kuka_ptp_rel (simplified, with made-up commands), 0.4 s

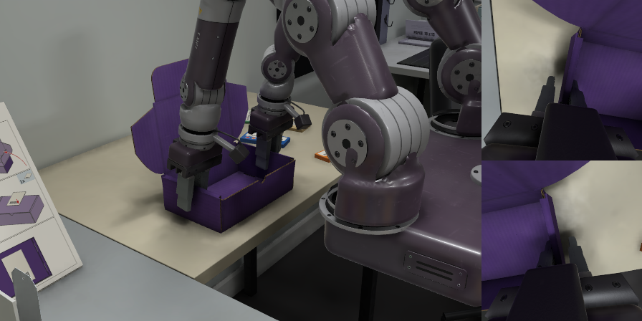R joints -15 30 18 110 -17 15 32, 438 -108 49, 15 -4 -99, -3 -100 4, 25. L joints -11 32 14 112 -16 13 24, 444 130 49, 16 3 -99, -3 -100 -4, 25. Torso joints 646. Base. Camera -216 809 543, 57 -72 -40, -79 -62 -1

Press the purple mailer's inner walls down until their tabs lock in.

R: PTP_REL {A1 -1.91, A2 -17.39, A3 28.13, A4 -10.92, A5 -44.23, A6 -4.76, A7 44.74}
R: GRIP(21.9)
L: PTP_REL {A1 -1.27, A2 -23.01, A3 37.67, A4 -17.11, A5 -40.06, A6 -4.42, A7 40.10}
L: GRIP(21.8)
SET_torso({t1 -1.3})
